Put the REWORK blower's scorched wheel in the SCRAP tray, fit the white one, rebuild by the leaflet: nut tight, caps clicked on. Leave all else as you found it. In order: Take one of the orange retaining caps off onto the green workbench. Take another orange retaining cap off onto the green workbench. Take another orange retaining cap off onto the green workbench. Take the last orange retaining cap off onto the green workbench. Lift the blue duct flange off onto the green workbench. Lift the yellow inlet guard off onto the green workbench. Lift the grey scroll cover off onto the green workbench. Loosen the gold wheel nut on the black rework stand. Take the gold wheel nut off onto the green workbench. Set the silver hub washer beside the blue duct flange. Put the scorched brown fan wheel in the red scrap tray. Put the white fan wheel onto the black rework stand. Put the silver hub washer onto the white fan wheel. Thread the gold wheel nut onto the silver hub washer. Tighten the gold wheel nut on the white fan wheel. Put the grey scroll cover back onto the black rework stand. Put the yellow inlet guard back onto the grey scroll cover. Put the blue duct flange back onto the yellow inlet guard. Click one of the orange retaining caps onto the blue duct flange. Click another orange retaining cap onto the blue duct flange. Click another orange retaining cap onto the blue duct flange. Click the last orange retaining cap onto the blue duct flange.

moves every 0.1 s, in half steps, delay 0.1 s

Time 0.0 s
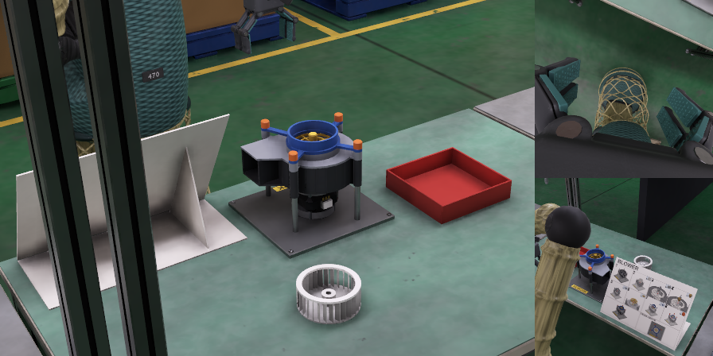C529 R493680737500600500417500444112e384575717

hold
B504500501
B514500504
B527500507
B540500510
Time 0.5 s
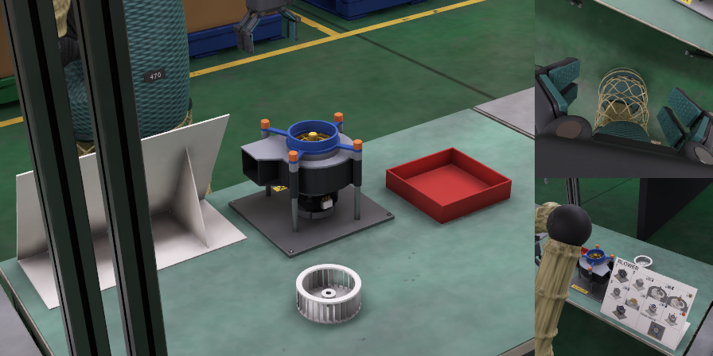C529 R495679735501600500418500443112e386575715

B550501513
B556501515
B560501514
B561501514
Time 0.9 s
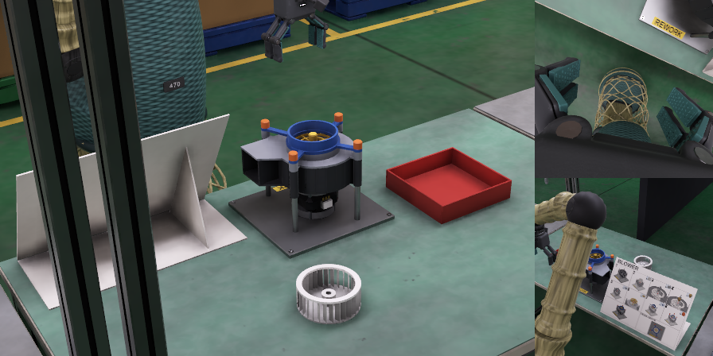C529 R514680719500600500420500439112e408575693

B558501514
B552500512
B542500509
B530500508
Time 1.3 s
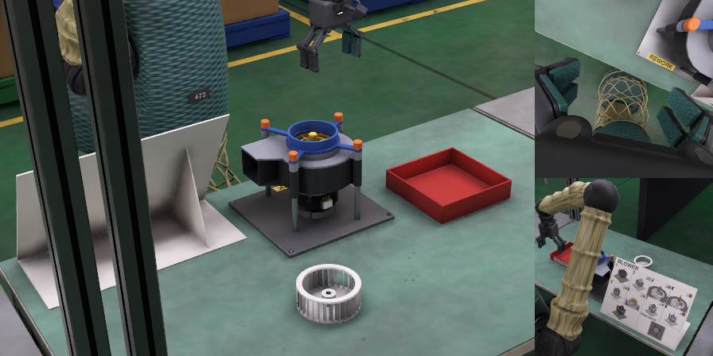C529 R531680705500600500423500437112e425575675

B516500505
hold
hold
hold
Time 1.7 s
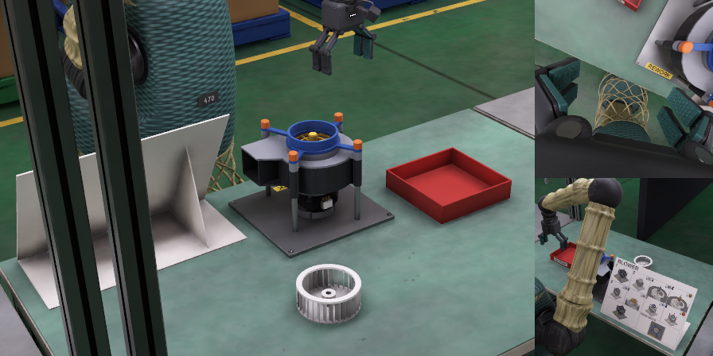C529 R534680703500600500423500436112e429575672

hold
R501496492500500500460
R497490482500500500460
R493494461500500500460
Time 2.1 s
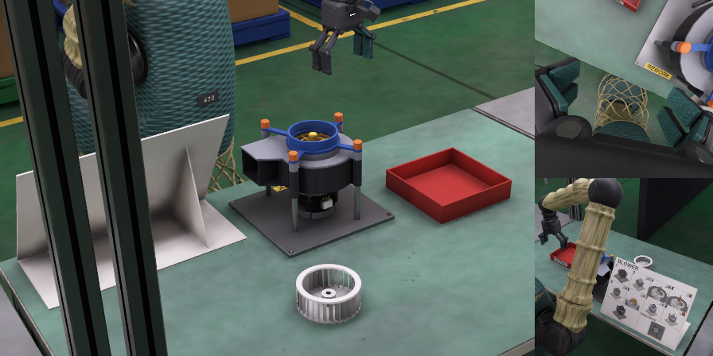C529 R534679702500600500423500436107e428575672

R491506439500500500460
R490514421500500500460e480520457
R488520413500500500474e481524453
R490526421e487522460
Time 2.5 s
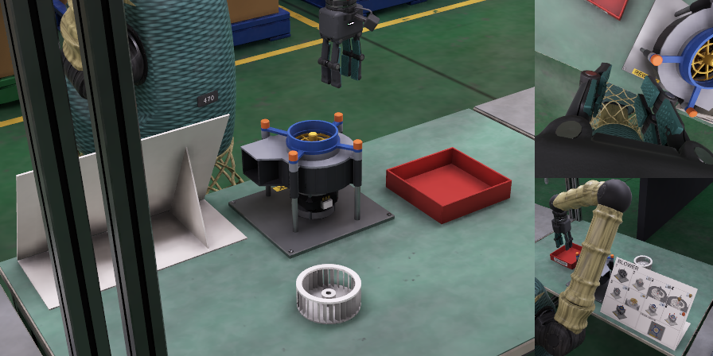C529 R532681685500600501423501436032e423579663

R492526434e492518467
R495522458e496512480
R498518476498500500500e502508489
R499510492
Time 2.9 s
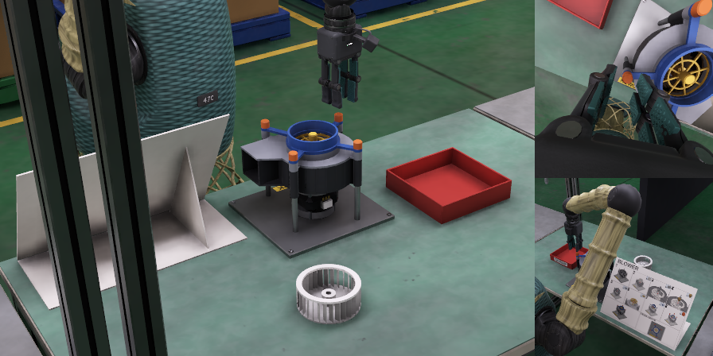C529 R531687675500600501423501436032e422583657

hold
hold
hold
hold
R502500502
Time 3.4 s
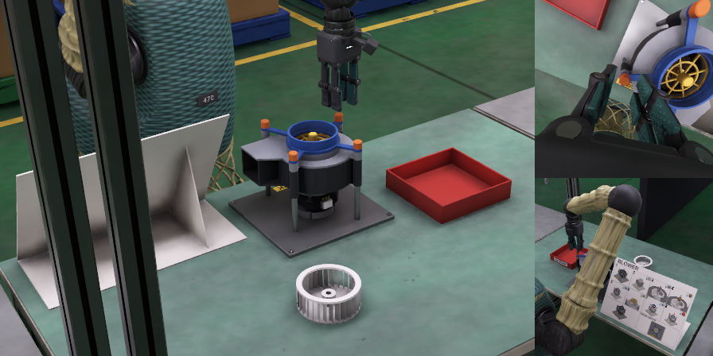C529 R531687675500600500423500436032e422582658

hold
hold
hold
R498508498
R496518499
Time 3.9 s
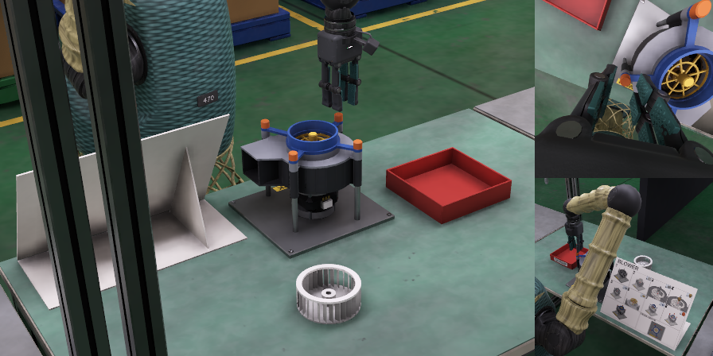C529 R531687675500600500423500436032e422583658

R496528499
R498534500
R500530500
R500518500
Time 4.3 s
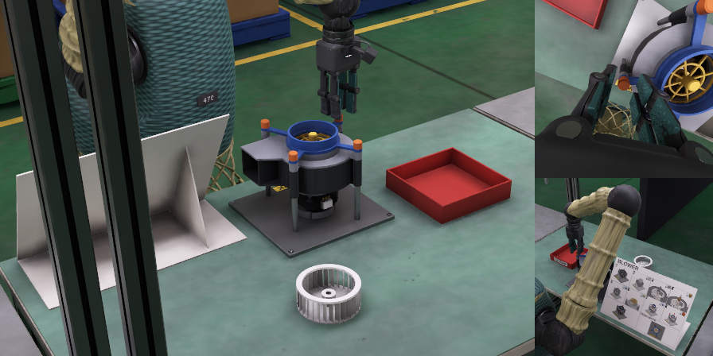C529 R530693674500600500423500436032e424584657

R500508500
hold
hold
R500498502500500500476
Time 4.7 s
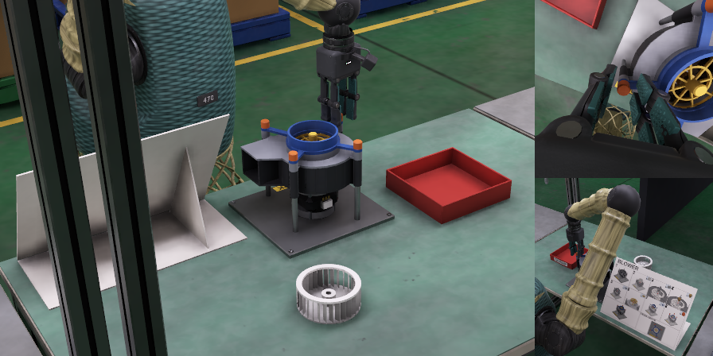C529 R530695674500600500423500436032e425584657

hold
hold
R500500500
hold
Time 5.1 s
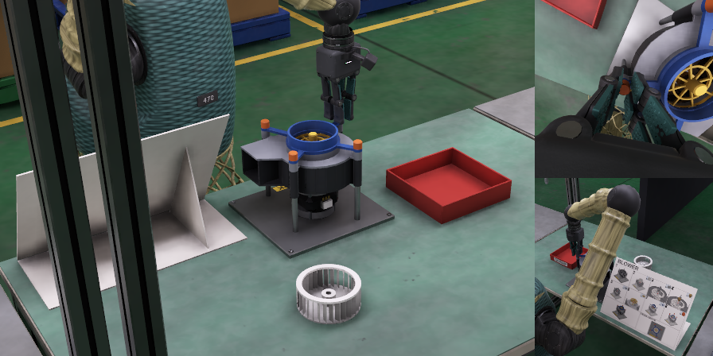C529 R530695674500600500423500436014e425584657

hold
R500488500e495502497
R500474500e492498499
R503460504e489492506
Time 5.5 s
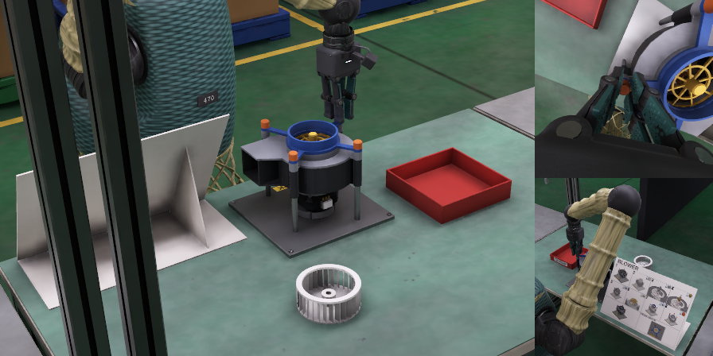C529 R530692674500600500423500436014e424584657

R506462511e496492511
R519492527e519496515
R530524545e548502520
R541552558e567506525
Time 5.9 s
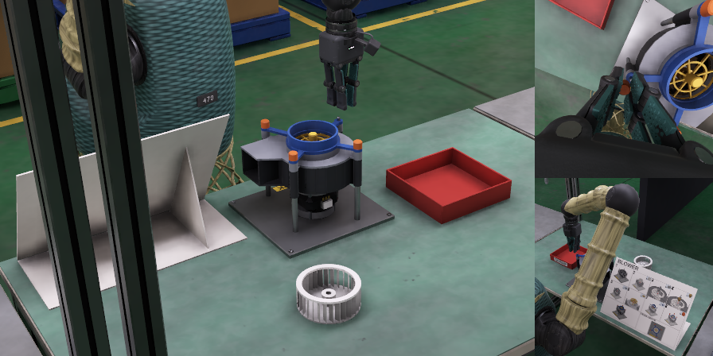C529 R534690680500600500423500436014e428583660

R542570564e578512525
R537584556e579520522
R530590545e577524519
R522598535e573528513
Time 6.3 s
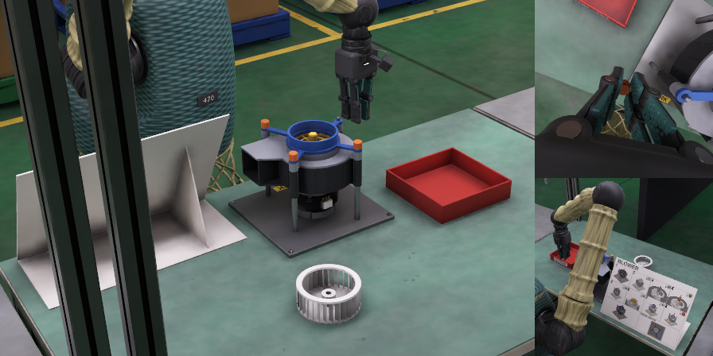C529 R542708692499600500423499436014e445586665

R517602527500502498500e569532512
R509604519e565536509
R506600511
R503580506
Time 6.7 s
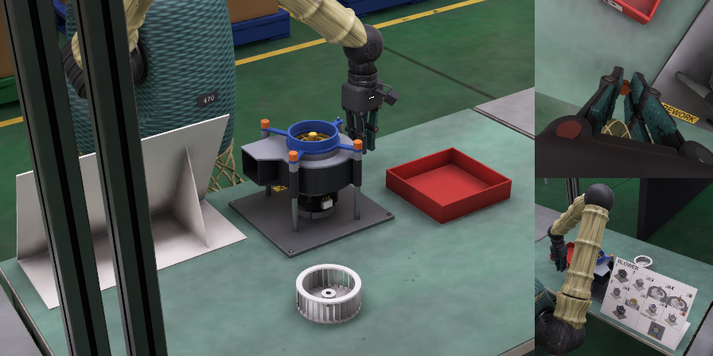C529 R545727696500600500423500437014e456592667

R498560500500500500500
R498536500
R500520500500500500518
R500508500
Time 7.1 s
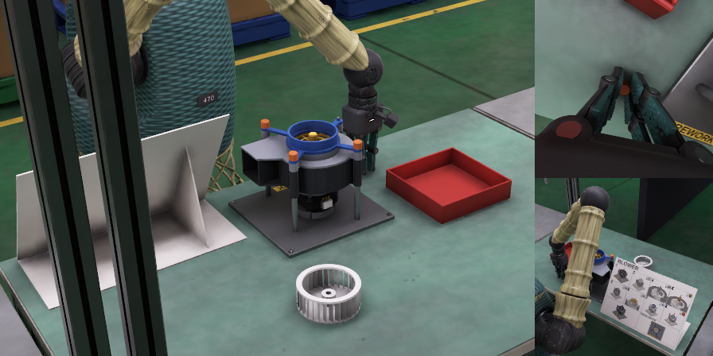C529 R545739696500600500423500437017e465597669

hold
hold
hold
hold
R500486500e491496494
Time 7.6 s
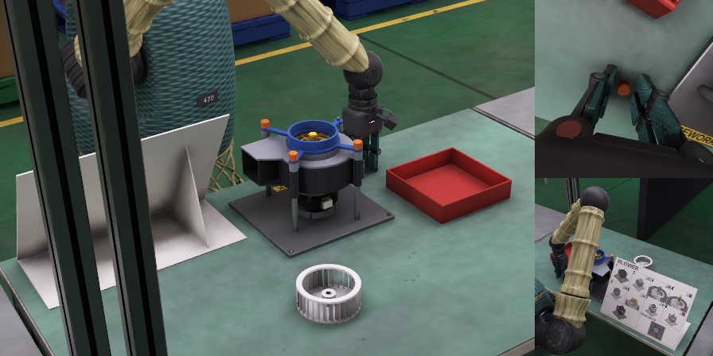C529 R545739696500600500423500437032e465597669

R498468500e478488492
R488442502e460474495
R476424504e443460498
R452416506e425450499
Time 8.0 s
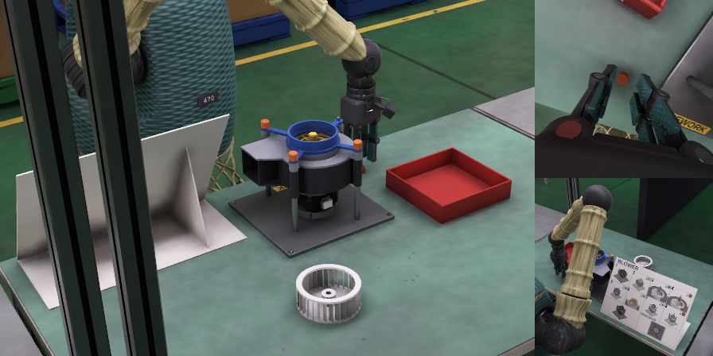C529 R543730697500600500423500437032e461594668

R430422506500502500500e410448496
R415428501
R411432493
R412434483
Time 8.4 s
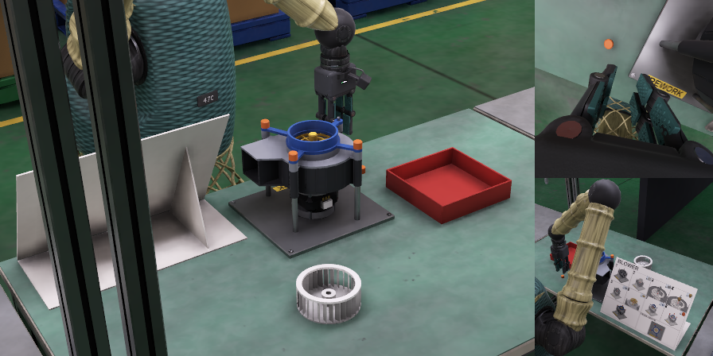C529 R525712697501600500422500437032e436581667

R412436475e384476478
R416436464e381486471
R420438451e379494473
R427440442e382500474
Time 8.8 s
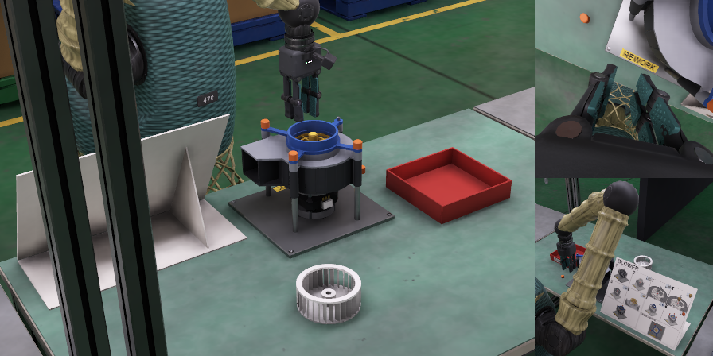C529 R507698689501600500422501437032e409577662

R431442435500502502500e388508475
R441448429e400512475
R451460430e419516478
R468480445e448514483
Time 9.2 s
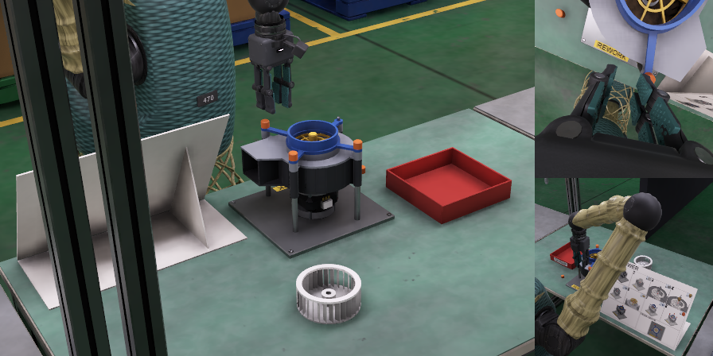C529 R494687675501600500422501438032e386579657

R481496465e474510490
R493502483e493504495
Re502500500
hold
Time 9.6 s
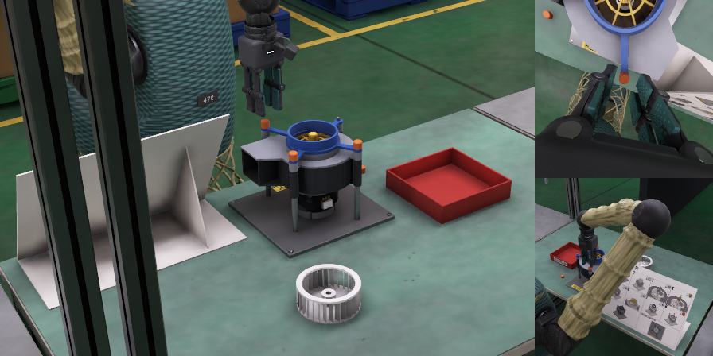C529 R491686670500600500422501438032e383581655

hold
R500508500
R500520500
R500532500
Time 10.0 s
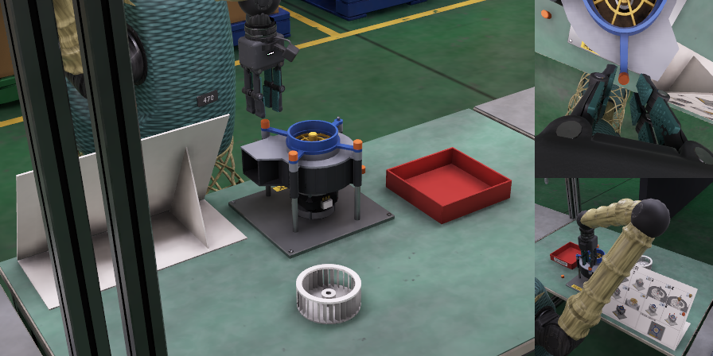C529 R491688670500600500422500438032e384581655

R502538500
R502532500e517508491
R500520500
R498508502
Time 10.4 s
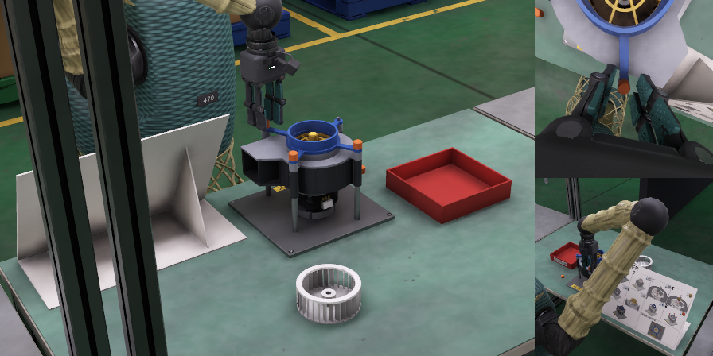C529 R492695670500600500422500438032e387582654

hold
hold
R502500500500500500476
hold
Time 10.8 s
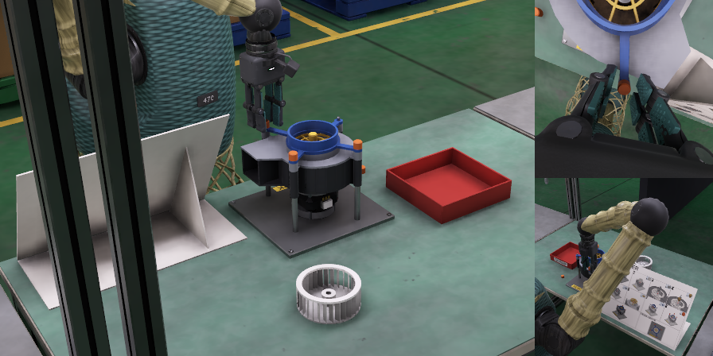C529 R492695670500600500422500438032e387582654

hold
hold
hold
hold
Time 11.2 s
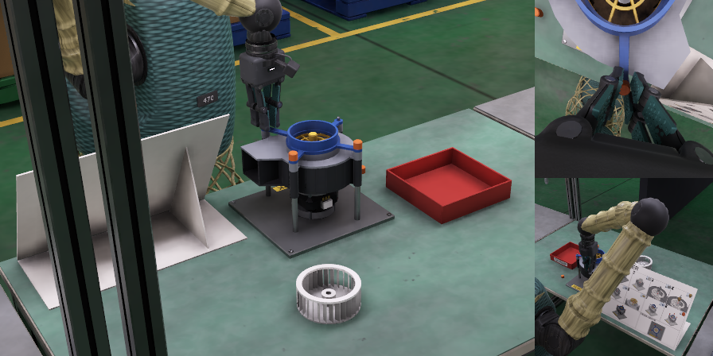C529 R492695670500600500422500438014e387582654

R500488500
R500474502
R503460504
R510458508e494494509
R529474523e524490510
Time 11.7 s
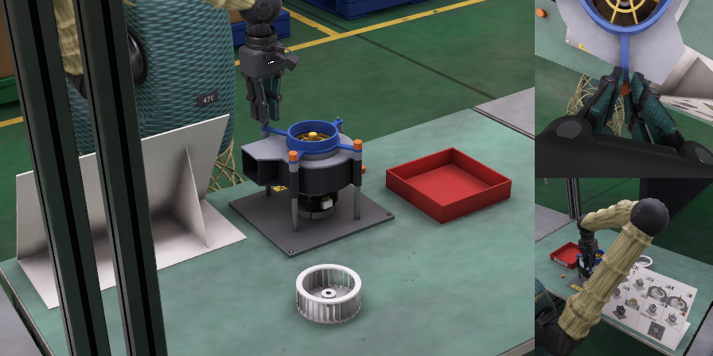C529 R492689671500600500422500438014e385580656

R550498542e562486515
R567524555e589486521
R572538562500502500500e602490522
R570546563e606496524
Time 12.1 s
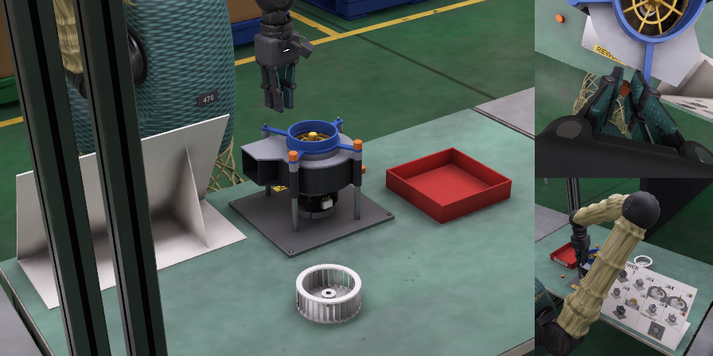C529 R501689678500600500422499438014e396578659

R570550563e604500524
R570554561e606506524
R567560557e604510526
R560566554e602516526
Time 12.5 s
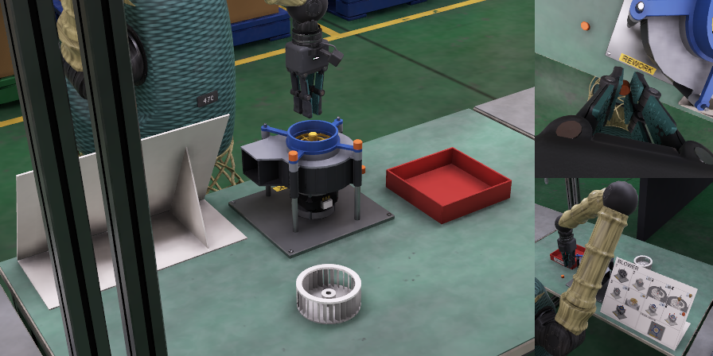C529 R518701693499600500421499439014e426578666

R556572551
R551580546
R546586539e594532526
R534592529e587536519
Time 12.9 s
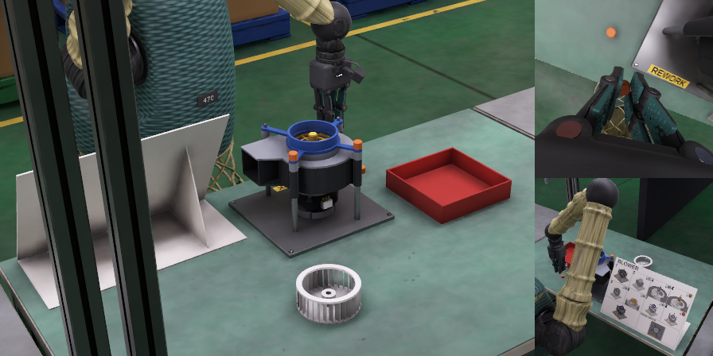C529 R529715703499600500421499439014e443582671

R522592518e576534517
R510576508
R503556504
R500534500
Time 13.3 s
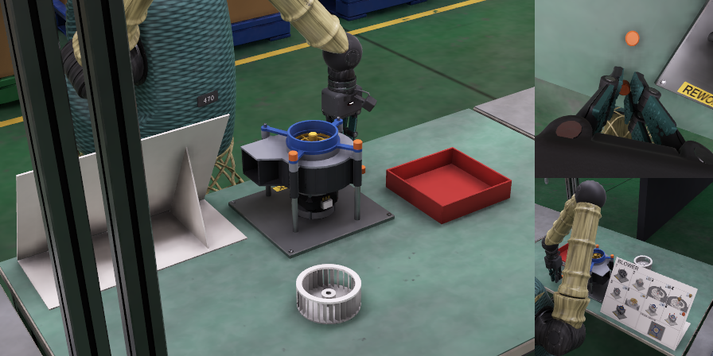C529 R534736707499600500421499439014e462590676

R500520500500502500518
hold
R498504500500500500500
hold
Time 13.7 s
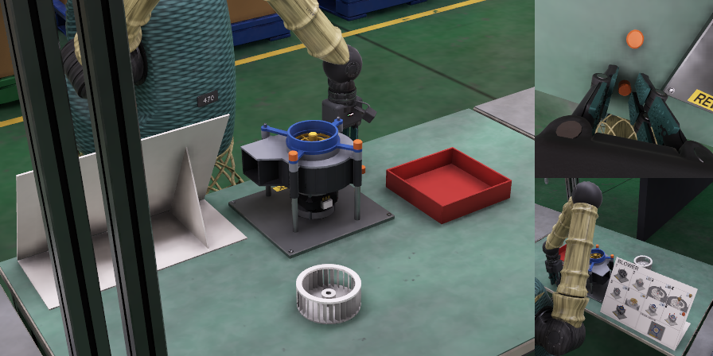C529 R535740708499600500421500439032e464591677

hold
hold
R500486500
R500470500
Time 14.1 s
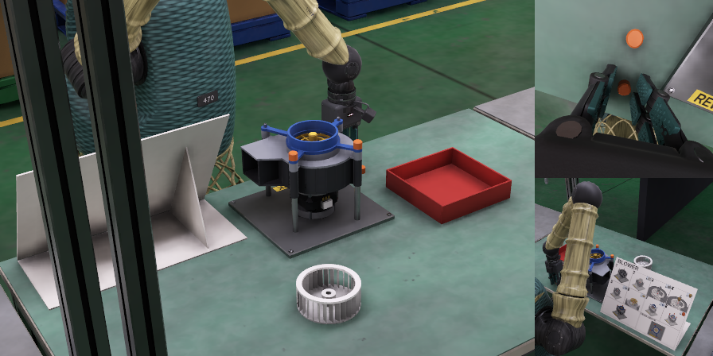C529 R534740707500600500421500439032e463591677

R500444498e461482487
R500420498e446474481
R498404490e434468483
R495400485e430470482
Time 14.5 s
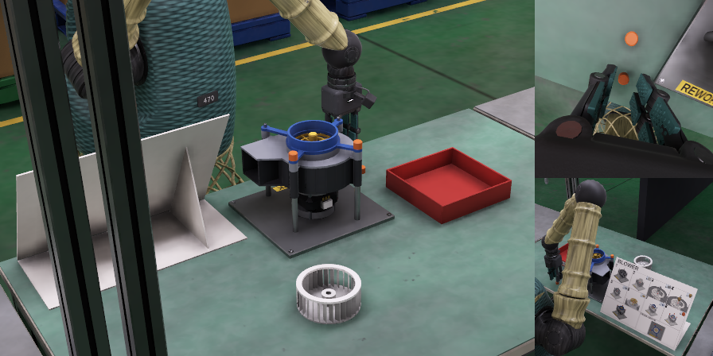C529 R534725707500600500421500439032e452585674

R491400473e425474479
R485404462e422478475
R481410451e422484471
R477418441e423488469
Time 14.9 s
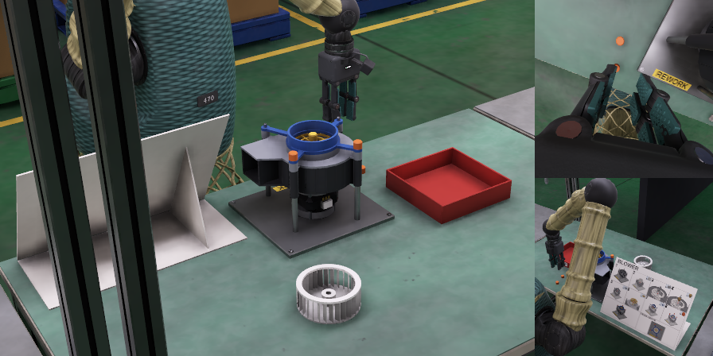C529 R531704700500600500421500439032e435580669

R473428430e425494467
R469438420e427498464
R466450413e429504464
R463460409e432508463
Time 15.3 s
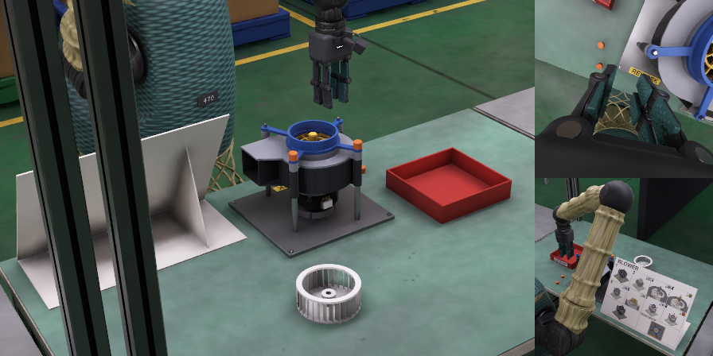C529 R525689685500600500421500439032e418579661

R463470405498502502500e436512463
R462476403e441516464
R462484403
R462490401
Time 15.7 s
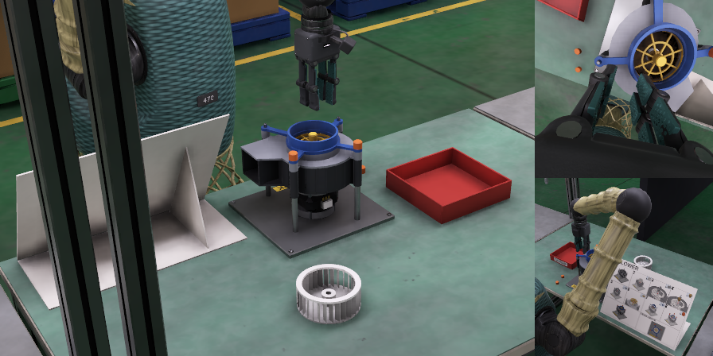C529 R517682664500600500420500440032e405583653

R462496399e449522464
R460502401e451526462
R463510407e459526467
R469518420
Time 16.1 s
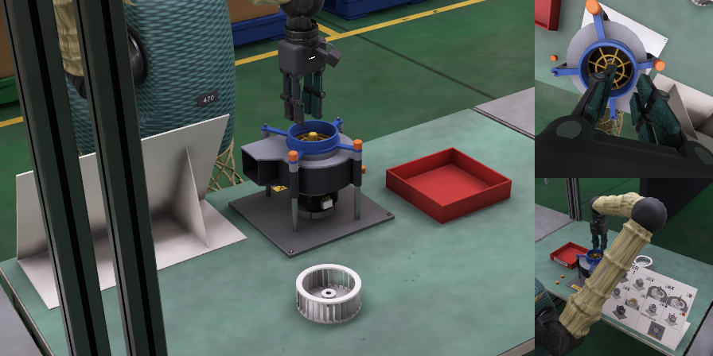C529 R509682643500600501420500440032e394588645

R481524449
R491522473
R496514491498502500500
hold
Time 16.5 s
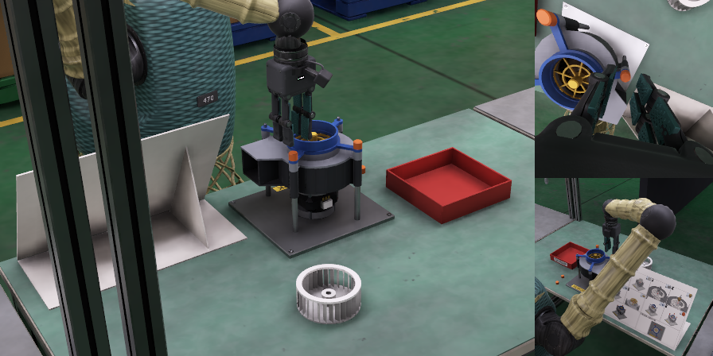C529 R505686633499600500420500440032e392591642

hold
hold
R502510502
R502520502
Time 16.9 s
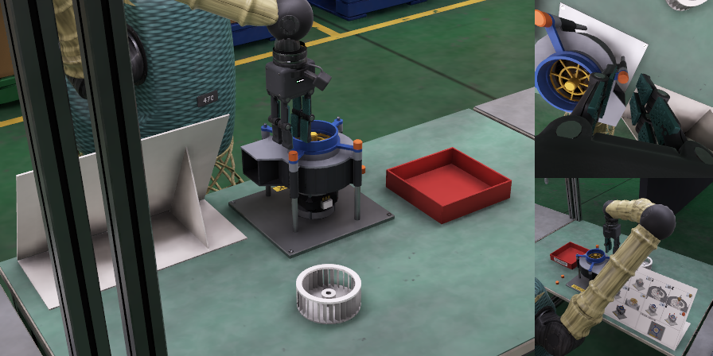C529 R505686633499600500420499440032e392591642

R502532500
R502538500e507514484
R500532500e506514487
R500520500
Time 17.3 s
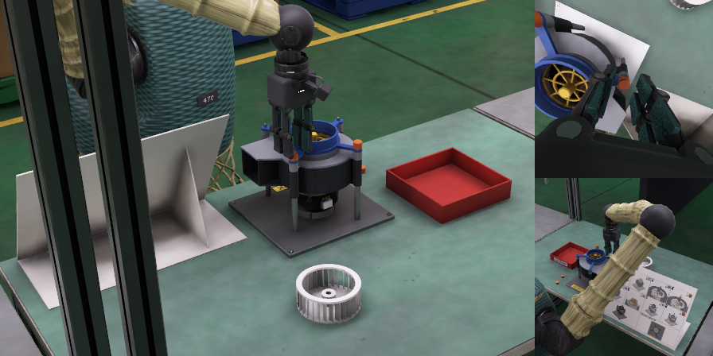C529 R505694633499600500420499440032e394593640

hold
hold
R500500500500500500476
hold
